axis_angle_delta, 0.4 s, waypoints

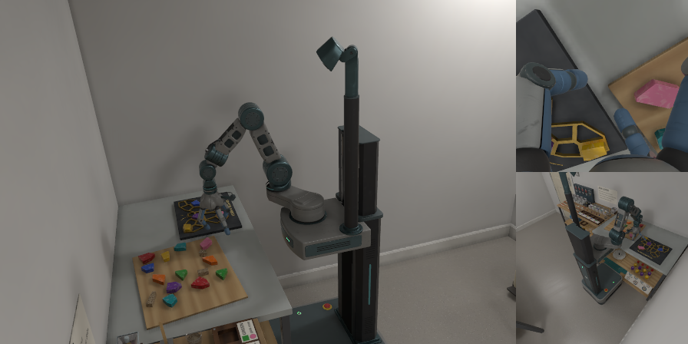R 436 -164 66, 0 -1 -100, 95 32 0, 53, tips 0 -36 158, 124 0 138, 0 36 157, -123 0 139. Base. Camera 544 1517 1042, -17 -90 -41, -97 22 -8

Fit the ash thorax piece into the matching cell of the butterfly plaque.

position: 5.1 15.3 0.0; rotation: 0.03 -0.02 -1.00 9.2; gripper: 5.3; thumb: 0.0 0.0 0.0; index: 0.0 0.0 0.0; middle: 0.0 0.0 0.0; ring: 0.0 0.0 0.0
base: 0.0 0.0 0.0
